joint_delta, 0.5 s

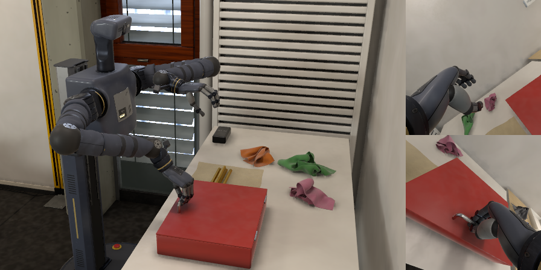R joints 102 67 -121 127 -136 54 -108, 479 -257 901, 0 0 -100, 100 9 0, 0, tips 14 46 123, 22 51 124, 5 48 124, -12 47 122, -28 56 110. L joints 101 19 -84 130 28 -107 94, 488 -14 1163, 63 -5 -78, -78 6 -63, 50, tips 15 -14 124, 21 -79 125, 4 -80 126, -12 -80 122, -27 -82 109. Torso joints 679. Base. Camera 1031 -1624 1747, -31 87 -38, 94 33 0

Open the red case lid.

R505498504498509505498500t506536477i497481490m500491495r500500500l501496499 L499501499500499501500499t500500500i500500501m500500499r500500500 B500500500
